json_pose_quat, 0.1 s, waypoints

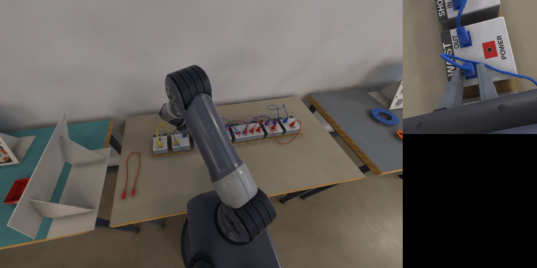R 524 88 82, 3 -53 -84, -100 -6 0, 23. Base. Head -10 54. Camera 13 142 770, 58 -10 -81, -18 -98 0
{"arm": {"position": [0.524, 0.088, 0.082], "rotation": [0.192, 0.701, -0.657, 0.202], "gripper": 0.023}, "base": [0.000, 0.000, 0.000], "head": [-0.176, 0.943]}

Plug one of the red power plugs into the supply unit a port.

{"arm": {"position": [0.523, 0.100, 0.114], "rotation": [0.191, 0.701, -0.658, 0.201]}, "base": [0.000, 0.001, 0.000], "head": [-0.159, 0.946]}
